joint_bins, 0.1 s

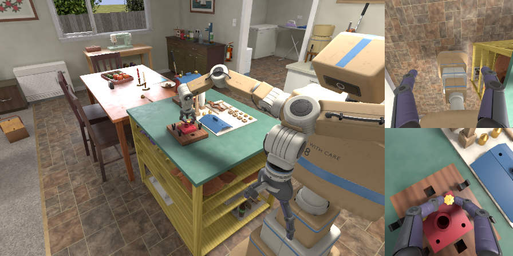R joints -35 106 -3 68 -69 -1 -67, 164 -786 70, -28 -41 -87, -82 57 0, 17, tips 0 -17 145, 0 17 146. L joints 135 -11 -120 68 -70 54 -103, 408 41 264, 0 0 -100, 0 -100 0, 126, tips 0 75 146, 0 -74 147. Torso joints 484. Base. Camera 764 242 768, -44 -72 -53, -85 53 -2

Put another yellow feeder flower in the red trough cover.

128 128 128 128 128 128 128 43 128 126 128 128 130 128 128 128 128 128 128 128 128 255 128 128 128 128 128 128 128 128 128 128
